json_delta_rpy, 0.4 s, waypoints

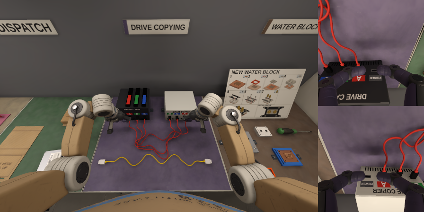R 466 -188 84, 32 1 -95, -1 100 0, 19, tips 0 -18 130, 0 17 131. L 462 207 84, 32 -1 -95, 0 100 -1, 19, tips 0 18 130, 0 -17 131. Base. Head 0 50. Camera 92 0 659, 64 0 -77, 0 -100 0

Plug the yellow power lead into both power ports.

{"right": {"position": {"x": -3.5, "y": -3.9, "z": 2.5}, "rotation": {"roll": 0.0, "pitch": -1.0, "yaw": 0.0}, "thumb": {"thumb_x": 0.0, "thumb_y": 0.1, "thumb_z": 0.0}, "index": {"index_x": 0.0, "index_y": -0.5, "index_z": -0.1}}, "left": {"position": {"x": -4.3, "y": 4.0, "z": 2.2}, "rotation": {"roll": 0.3, "pitch": -1.0, "yaw": 0.0}, "thumb": {"thumb_x": 0.0, "thumb_y": -0.1, "thumb_z": 0.0}, "index": {"index_x": 0.0, "index_y": -0.1, "index_z": -0.1}}, "base": {"forward": 0.1, "left": 0.0, "turn_left": 0.0}}
